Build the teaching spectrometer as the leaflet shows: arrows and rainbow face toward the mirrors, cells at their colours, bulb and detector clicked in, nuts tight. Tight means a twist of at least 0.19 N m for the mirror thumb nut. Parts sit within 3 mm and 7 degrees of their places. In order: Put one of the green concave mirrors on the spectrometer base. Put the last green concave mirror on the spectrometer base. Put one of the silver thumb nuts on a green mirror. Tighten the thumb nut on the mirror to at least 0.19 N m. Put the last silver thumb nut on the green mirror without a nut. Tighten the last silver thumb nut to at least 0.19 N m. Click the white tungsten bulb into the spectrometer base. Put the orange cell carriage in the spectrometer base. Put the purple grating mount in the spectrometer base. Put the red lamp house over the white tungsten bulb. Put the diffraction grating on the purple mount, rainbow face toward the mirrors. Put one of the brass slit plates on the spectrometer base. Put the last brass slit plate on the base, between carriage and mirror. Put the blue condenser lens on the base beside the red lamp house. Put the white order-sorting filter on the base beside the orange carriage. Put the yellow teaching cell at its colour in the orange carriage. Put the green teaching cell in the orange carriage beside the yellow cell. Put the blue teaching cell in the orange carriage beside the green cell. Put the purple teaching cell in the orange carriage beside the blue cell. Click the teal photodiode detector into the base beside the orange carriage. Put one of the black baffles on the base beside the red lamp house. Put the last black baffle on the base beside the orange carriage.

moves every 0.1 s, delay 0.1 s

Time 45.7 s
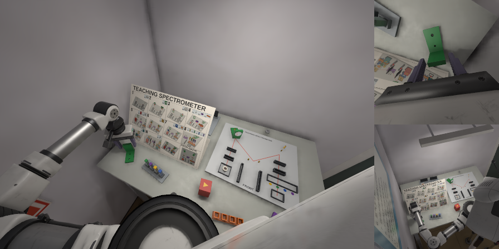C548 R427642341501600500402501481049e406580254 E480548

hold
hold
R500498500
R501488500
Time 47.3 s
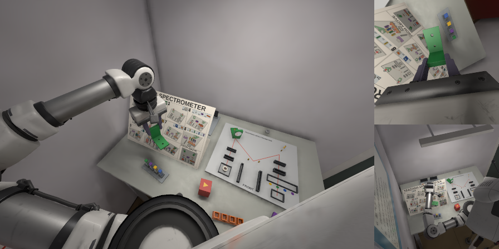C548 R476602333500600501429500430039e413549268 E480548

R564499488499481499500e518491543
R564500489500481499500e521496548
R563500489500481500500e526498552
R564501488500481499500e532502555
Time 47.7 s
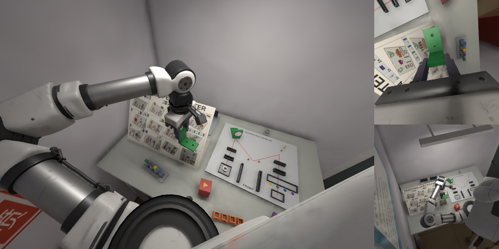C548 R503602328499600501451500413039e422546288 E480548

R564501489500481499500e538501554
R563501490500481499500e544502553
R564500491500481499500e551505552
R564500493500481499500e556503547
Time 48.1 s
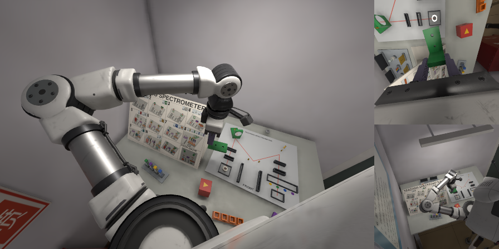C548 R530602324500600501478501402039e441546312 E480548

R564500496500481500500e561503542
R564501499500481500500e563503535
R564501503500481499500e563499526
R563500507500481499500e562505522
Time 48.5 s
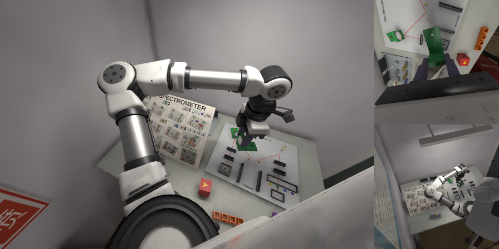C548 R558602323499600500506500400039e468547327 E480548

R563500510500481499500e562509518
R563503513501482500500e562505511
R562505515501482500500
R561509516501481499500
